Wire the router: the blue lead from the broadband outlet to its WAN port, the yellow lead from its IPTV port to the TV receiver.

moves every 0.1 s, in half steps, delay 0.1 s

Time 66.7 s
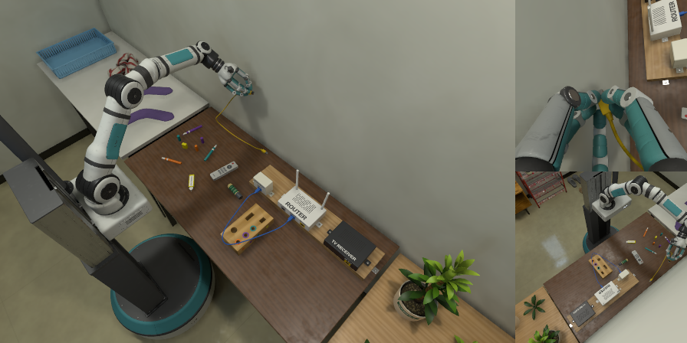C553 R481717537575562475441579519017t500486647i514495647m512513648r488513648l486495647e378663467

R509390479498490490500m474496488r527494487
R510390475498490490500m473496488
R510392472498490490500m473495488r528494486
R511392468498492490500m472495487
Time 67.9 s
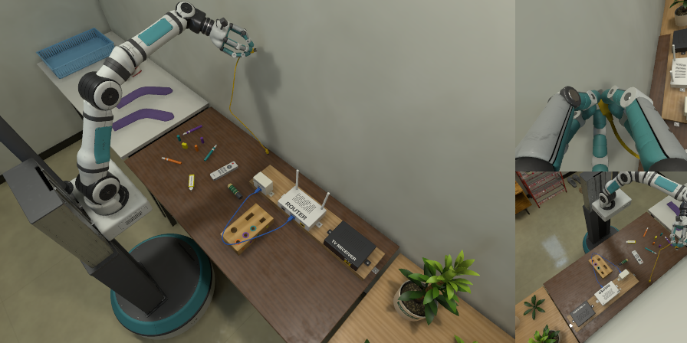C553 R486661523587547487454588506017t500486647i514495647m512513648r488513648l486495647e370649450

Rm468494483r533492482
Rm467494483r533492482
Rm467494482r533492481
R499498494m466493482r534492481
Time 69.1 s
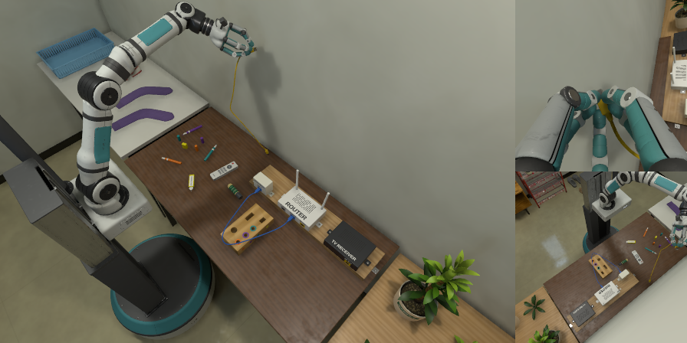C553 R486659522588545487455589505016t500486647i514495647m512512647r488512647l486495647e370648449

R508408449500494487500r538491477
R507402444499494486500m462493479
R505402440497496485500m462493478r539491476
R505406437498498483500
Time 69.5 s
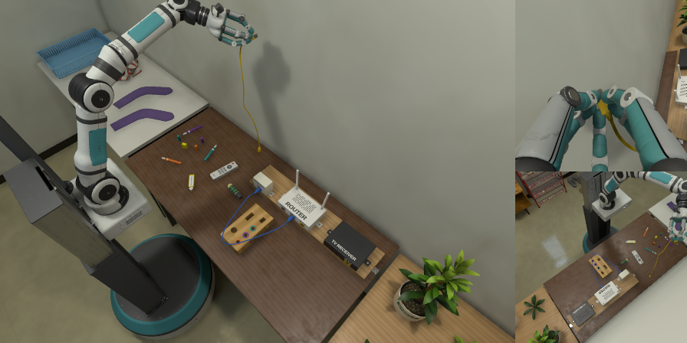C553 R487640512592538491463593503015t500486647i514495647m512511647r488512647l486495647e367644443

R507410431498498483500
R509416425498500483500r538491475
R513422418500502484500
R519432413500504484500
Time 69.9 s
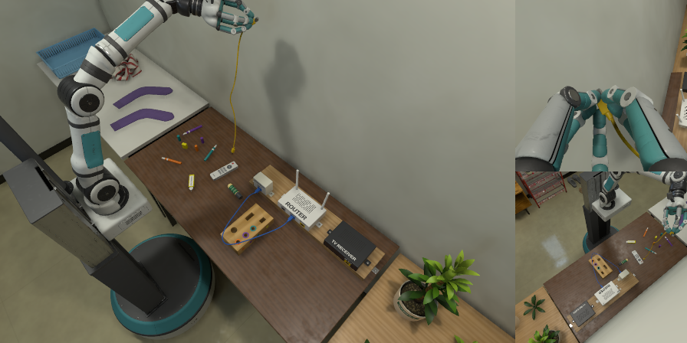C553 R489621499596526491474597501015t500486647i514495647m512510647r489511647l486495647e363641435

R524442406499506486500m462495479
R531456402497508487500r538491476
R535468397497510487500
R538480397499510489500m463496479r538491475
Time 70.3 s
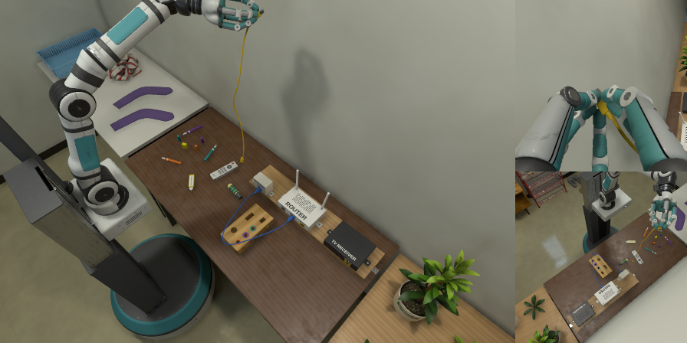C553 R494608479598516487484599501014t500486647i514494647m513508646r489511647l486495647e360639429

R539488395498512490500
R542498395499512492500
R545506397498512493500m463497481r538490476
R545514397499512494500
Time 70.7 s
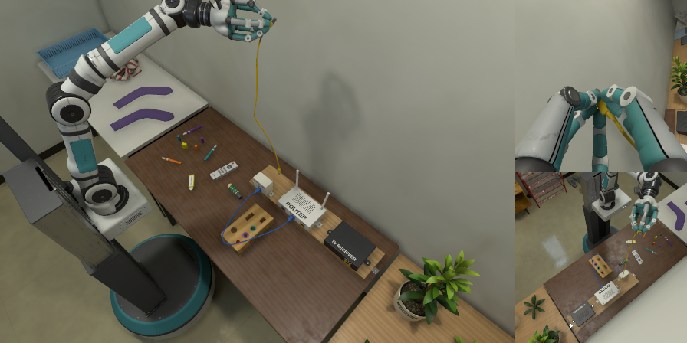C553 R503606457597508479491600501013t500486647i514494647m513507645r489511646l486495647e360638424

R545518400499510494500i500502499m463498481
R544524402498510496500
R544528402498510499500
R543534403500508500500m463499482
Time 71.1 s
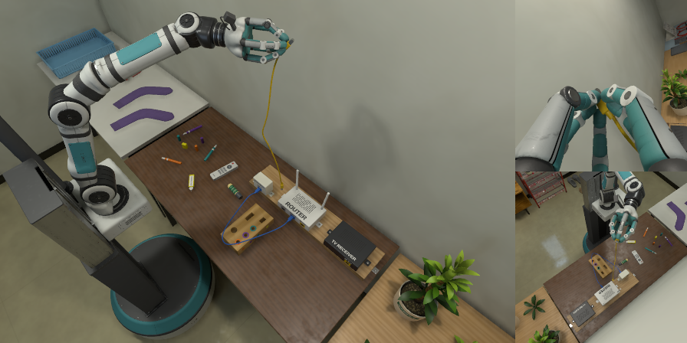C553 R513609436596505472495600500013t500486647i514493647m513507645r490511646l486495647e362639421

R540536403500508497500
R537540404501508498500
R534548407502508501500
R530554409500506503500m463500483
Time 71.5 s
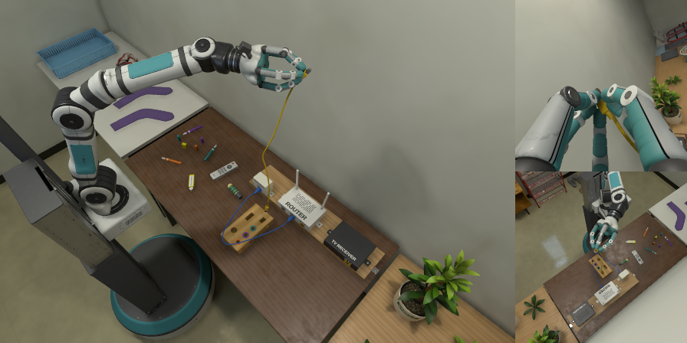C553 R522618415594504466496600500013t500486647i514493647m513507646r490511646l486495647e366639419

R525558412500504503500
R522566415501504506500m464500483
R519572420502504507500
R511580426504502508500
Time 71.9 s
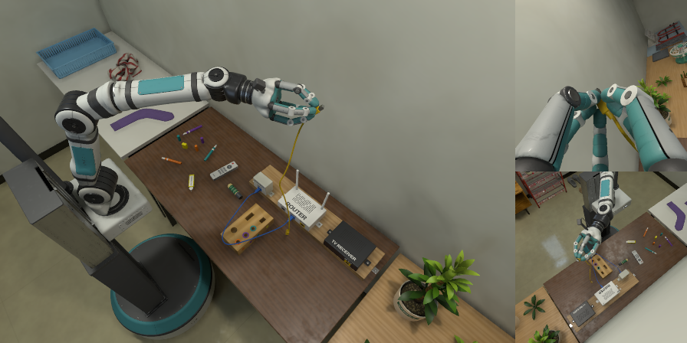C553 R529631396593507463493600501013t500486647i514493647m513507646r490511646l486495647e370641416

R506584433505498509500m464501484
R503586436504496511500
R500588436504496511500
R498590436504494511500
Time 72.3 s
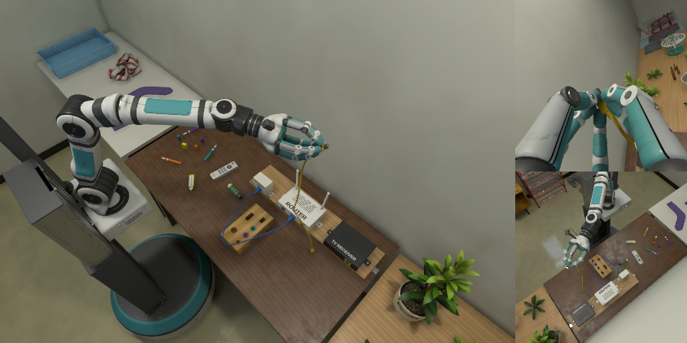C553 R531649382592514464486599504013t500486647i514493647m513507646r490511646l486495647e372641412

R495590437506492512500
R492588434504492511500m464502485
R490586433504492511500
R489584434502490510500
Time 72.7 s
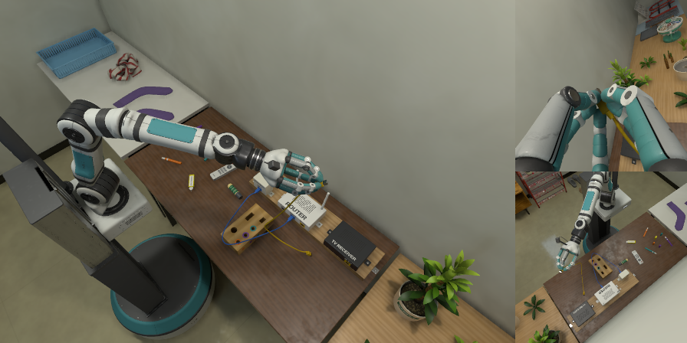C553 R531669368593523470478597506013t500486647i514493647m513507646r490511647l486495647e374642408

R489580437502490510500
R486578435501490508500m464502485
R483582432501490508500
R481584431502490507500
